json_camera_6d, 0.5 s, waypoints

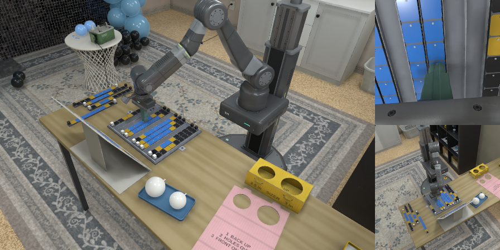R -198 -29 1298, -3 77 64, -72 -46 52, 0. Base. Camera 841, 2 -77 -64
{"arm": {"position": [-0.198, -0.029, 1.298], "rotation": [-0.690, 0.449, -0.567, -0.723, -0.459, 0.516], "gripper": 0.000}, "base": [0.000, 0.000, 0.000]}

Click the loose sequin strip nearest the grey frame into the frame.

{"arm": {"position": [-0.208, -0.067, 1.299], "rotation": [-0.683, 0.446, -0.578, -0.730, -0.454, 0.511], "gripper": 0.027}, "base": [0.000, 0.000, 0.000]}
